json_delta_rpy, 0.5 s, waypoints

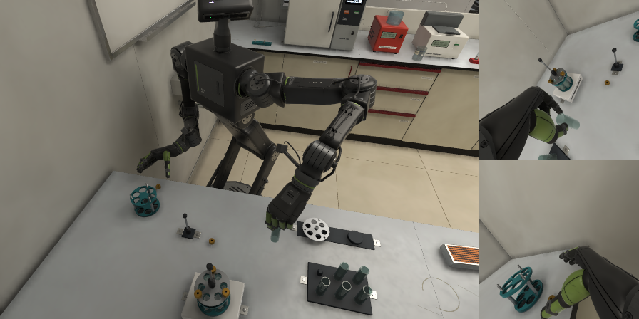R 413 -6 57, 80 48 -37, 56 -81 16, 96, tips 15 -12 123, 21 106 124, 4 106 125, -13 107 122, -28 104 102. L 348 543 198, 0 1 -100, -100 8 0, 10, tips 15 -30 124, 16 -64 125, 6 -45 63, -10 -41 56, -22 -41 51. Base. Camera 726 740 824, -54 -49 -69, -68 73 1

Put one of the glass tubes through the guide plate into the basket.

{"right": {"position": {"x": 0.6, "y": 0.4, "z": -0.4}}, "left": {"position": {"x": 58.7, "y": -136.6, "z": 10.0}, "rotation": {"roll": 0.0, "pitch": 0.2, "yaw": 1.1}, "grip": 0.00, "thumb": {"thumb_x": 0.7, "thumb_y": -10.1, "thumb_z": -2.6}, "index": {"index_x": 1.5, "index_y": 10.5, "index_z": -2.9}, "middle": {"middle_x": 0.0, "middle_y": -0.5, "middle_z": -0.4}, "ring": {"ring_x": -0.5, "ring_y": -1.3, "ring_z": -0.8}, "little": {"little_x": 0.5, "little_y": 0.4, "little_z": 0.3}}, "base": {"forward": -0.3, "left": 0.4, "turn_left": 0.0}}
